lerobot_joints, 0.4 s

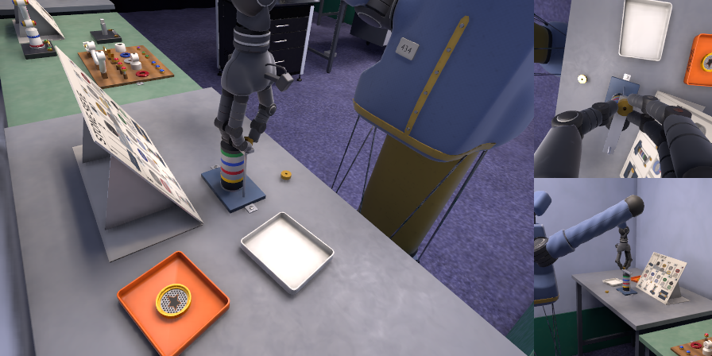R joints 121 22 -109 111 -73 24 163, 677 -15 999, -1 0 -100, 97 25 -1, 14, tips 0 -19 176, 15 17 177, -15 18 178. Torso joints 578. Base. Camera 968 431 1347, -47 -60 -65, -82 56 8
{"j1.pos": 121.0, "j2.pos": 22.2, "j3.pos": -109.0, "j4.pos": 111.1, "j5.pos": -73.5, "j6.pos": 24.4, "j7.pos": 163.3, "grip.pos": 9, "thumb_x.pos": 0.0, "thumb_y.pos": -19.3, "thumb_z.pos": 176.1, "index_x.pos": 15.2, "index_y.pos": 16.6, "index_z.pos": 176.8, "middle_x.pos": -15.2, "middle_y.pos": 17.5, "middle_z.pos": 177.7, "t1.pos": 577.9, "forward.pos": 0.0, "left.pos": 0.0, "turn_left.pos": 0.0}

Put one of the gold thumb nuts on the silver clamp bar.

{"j1.pos": 122.0, "j2.pos": 21.9, "j3.pos": -110.2, "j4.pos": 111.0, "j5.pos": -72.3, "j6.pos": 25.0, "j7.pos": 164.1, "grip.pos": 14, "thumb_x.pos": 0.0, "thumb_y.pos": -23.6, "thumb_z.pos": 176.4, "index_x.pos": 15.2, "index_y.pos": 20.6, "index_z.pos": 177.0, "middle_x.pos": -15.2, "middle_y.pos": 21.6, "middle_z.pos": 178.0, "t1.pos": 577.4, "forward.pos": 0.0, "left.pos": 0.0, "turn_left.pos": 0.0}
